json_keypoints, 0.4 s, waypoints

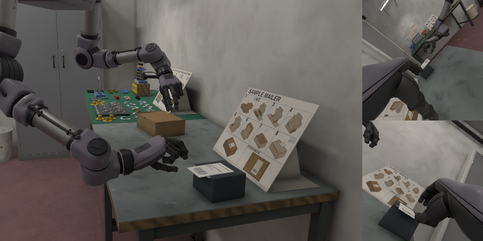R 433 -164 116, 69 48 -54, 44 31 84, 26, tips 15 26 125, 22 67 125, 5 67 125, -11 40 66, -27 38 60. L 333 196 193, 26 -17 -95, -38 89 -26, 96, tips 15 12 123, 26 -104 125, 5 -106 126, -11 -40 66, -27 -37 59. Base. Camera 584 -968 420, -17 96 -23, 98 18 3
{"right": {"points": [350.9, -222.0, 181.3, 423.0, -171.0, 96.8, 443.4, -156.6, 135.4], "thumb": [15.1, 26.3, 124.7], "index": [22.3, 67.1, 125.3], "middle": [5.0, 67.4, 125.5], "ring": [-11.3, 39.6, 66.0], "little": [-27.0, 37.6, 60.0]}, "left": {"points": [301.5, 216.3, 307.3, 310.6, 247.4, 178.0, 354.4, 144.4, 208.3], "thumb": [14.9, 11.9, 123.1], "index": [25.8, -104.0, 124.9], "middle": [5.0, -106.4, 125.5], "ring": [-11.3, -40.2, 66.0], "little": [-27.0, -37.3, 59.1]}, "base": [0.0, 0.0, 0.000]}

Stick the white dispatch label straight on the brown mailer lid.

{"right": {"points": [389.4, -192.7, 142.6, 461.4, -141.7, 58.0, 481.8, -127.3, 96.6], "thumb": [15.2, 26.3, 124.7], "index": [22.1, 67.6, 126.0], "middle": [5.0, 67.5, 125.8], "ring": [-11.4, 39.5, 66.0], "little": [-27.0, 38.3, 59.5]}, "left": {"points": [301.6, 216.4, 307.4, 310.9, 247.4, 178.1, 354.5, 144.7, 208.3], "thumb": [15.0, 11.6, 123.4], "index": [26.3, -106.1, 124.7], "middle": [5.0, -105.8, 125.5], "ring": [-11.4, -40.3, 65.5], "little": [-27.3, -37.3, 59.2]}, "base": [0.0, 0.2, 0.000]}
